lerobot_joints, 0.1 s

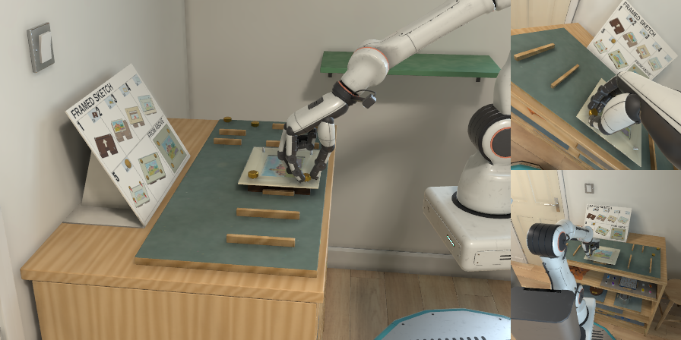R joints 6 -16 139 -4 24 -9, 498 -25 72, 0 0 -100, 100 -9 0, 13, tips 19 52 176, 35 83 178, 8 88 178, -14 57 90, -30 56 82. Torso joints 380. Base. Camera 709 1332 664, -6 -92 -39, -100 7 -1
{"j1.pos": 6.4, "j2.pos": -16.3, "j3.pos": 138.8, "j4.pos": -4.2, "j5.pos": 24.0, "j6.pos": -8.8, "grip.pos": 9, "thumb_x.pos": 18.5, "thumb_y.pos": 51.9, "thumb_z.pos": 175.8, "index_x.pos": 34.8, "index_y.pos": 83.4, "index_z.pos": 178.1, "middle_x.pos": 8.5, "middle_y.pos": 88.0, "middle_z.pos": 177.5, "ring_x.pos": -14.2, "ring_y.pos": 57.1, "ring_z.pos": 90.4, "little_x.pos": -30.0, "little_y.pos": 55.9, "little_z.pos": 81.7, "t1.pos": 379.9, "forward.pos": 0.0, "left.pos": 0.0, "turn_left.pos": 0.0}

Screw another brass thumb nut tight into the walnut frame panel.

{"j1.pos": 3.1, "j2.pos": -16.6, "j3.pos": 139.3, "j4.pos": -22.3, "j5.pos": 24.6, "j6.pos": 16.3, "grip.pos": 0, "thumb_x.pos": 24.6, "thumb_y.pos": 79.2, "thumb_z.pos": 164.8, "index_x.pos": 30.6, "index_y.pos": 67.4, "index_z.pos": 172.2, "middle_x.pos": 7.6, "middle_y.pos": 72.9, "middle_z.pos": 171.3, "ring_x.pos": -14.3, "ring_y.pos": 57.6, "ring_z.pos": 86.4, "little_x.pos": -29.1, "little_y.pos": 56.9, "little_z.pos": 78.3, "t1.pos": 379.9, "forward.pos": -0.1, "left.pos": 0.1, "turn_left.pos": 0.0}
